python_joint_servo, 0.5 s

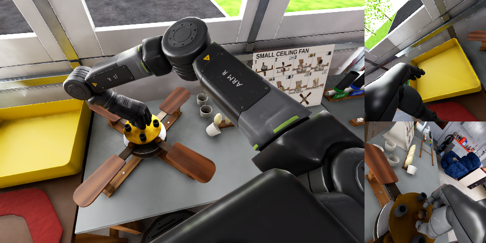R joints 96 -1 -116 66 -70 110 4, 441 -68 173, -4 -7 -100, -53 -84 8, 19, tips 15 23 124, 15 71 125, 6 44 74, -10 40 65, -22 40 58. L joints 120 77 -107 116 77 -69 42, 447 352 324, 0 0 -100, -100 0 0, 96, tips 15 12 123, 21 -106 124, 4 -106 125, -13 -107 122, -28 -104 102. Torso joints 356. Base. Head -28 52. Camera 62 -32 641, 54 -29 -79, -47 -88 1
right.servo_j([1.680, -0.009, -2.028, 1.144, -1.224, 1.928, 0.066])
right.gripper.move(0.019)
right.move_thumb(0.015, 0.023, 0.124)
right.move_index(0.015, 0.071, 0.125)
right.move_middle(0.006, 0.044, 0.074)
right.move_ring(-0.010, 0.040, 0.065)
right.move_little(-0.022, 0.040, 0.058)
left.servo_j([2.088, 1.341, -1.867, 2.028, 1.344, -1.205, 0.734])
left.gripper.move(0.096)
left.move_thumb(0.015, 0.012, 0.123)
left.move_index(0.021, -0.106, 0.124)
left.move_middle(0.004, -0.106, 0.125)
left.move_ring(-0.013, -0.107, 0.122)
left.move_little(-0.028, -0.104, 0.102)
torso.move(0.356)
base.move(0.000, 0.000, 0.000)
head.move(-0.488, 0.909)

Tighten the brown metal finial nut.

right.servo_j([1.856, 0.098, -2.132, 1.770, -1.786, 1.624, -0.541])
right.gripper.move(0.018)
right.move_thumb(0.016, 0.023, 0.124)
right.move_index(0.015, 0.070, 0.125)
right.move_ring(-0.010, 0.040, 0.066)
right.move_little(-0.021, 0.040, 0.059)
left.servo_j([2.090, 1.340, -1.865, 2.026, 1.347, -1.208, 0.733])
torso.move(0.355)
head.move(-0.486, 0.907)
